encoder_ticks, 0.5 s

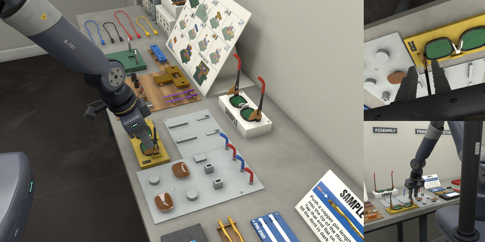R joints -30 38 108 -18 17 32, 445 199 71, 31 8 -95, -24 97 0, 26. Torso joints 521. Base. Camera 482 -470 657, 6 78 -62, 99 -11 -3
1708,2478,3277,1844,2241,2417,26,521,0,0,2048

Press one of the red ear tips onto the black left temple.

1772,2536,3091,1985,2395,2216,26,521,0,0,2048
